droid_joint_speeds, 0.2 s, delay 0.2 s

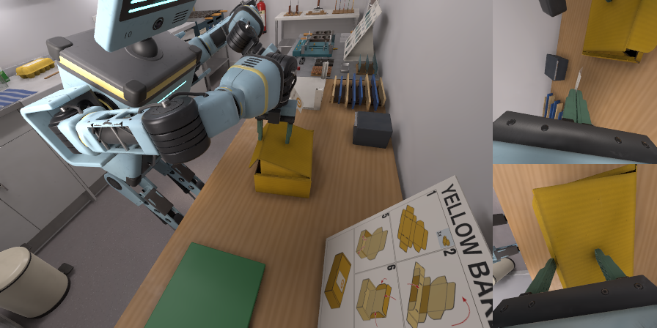R joints 130 10 -93 83 104 -93 -22, 498 3 122, -7 -1 -100, 99 10 -7, 74. L joints 150 54 -102 138 66 -81 -3, 483 206 209, 71 0 -70, -70 -1 -71, 0. Torso joints 379. Base. Camera 645 -554 533, -31 68 -67, 94 33 -9

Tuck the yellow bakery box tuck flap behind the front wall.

[-0.01, -0.02, 0.00, -0.05, -0.01, 0.00, -0.03, 0.38, 0.00, 0.00, 0.00, 0.00, 0.00, 0.00, 0.00, 1.00, 0.000, 0.000, 0.000, 0.00]
